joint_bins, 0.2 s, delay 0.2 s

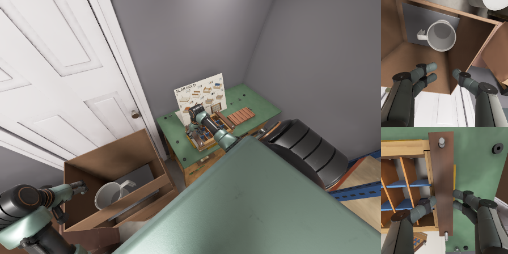R joints 10 21 80 22 -90 -86, 472 -380 936, 2 2 -100, 13 99 2, 28, tips 0 -23 145, 12 22 145, -12 22 145. L joints 5 1 129 1 -114 -88, 456 242 1142, 34 0 -94, -2 100 0, 28, tips 0 23 145, 12 -22 146, -12 -22 146. Torso joints 933. Base. Camera 110 -47 1686, 46 -38 -80, -63 -77 0

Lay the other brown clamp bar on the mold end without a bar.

127 130 133 130 124 130 71 128 126 128 128 131 128 128 131 128 128 128 128 128 128 128 56 128 128 128 128 128 128 128 128 128 128 128 128 128
